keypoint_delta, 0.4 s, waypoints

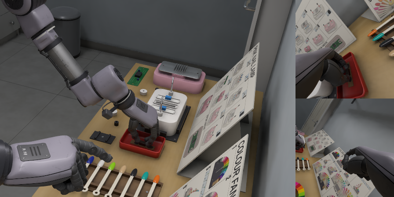R -70 467 469, 44 88 21, 79 -48 38, 0, tips 32 78 95, 26 110 122, 5 41 64, -11 37 59, -27 36 54. L 57 738 940, 4 99 13, -99 3 12, 13, tips 14 -32 124, 22 -63 125, 5 -58 124, -12 -41 60, -27 -39 54. Base. Camera 759, 5 53 85, 100 -10 0

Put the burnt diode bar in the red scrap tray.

R500500500t500501500i500500500m500500500r500500500l500500500 L500500500495500501504500500t500502500i500498500m500498500r500500499l500500500 B500500500
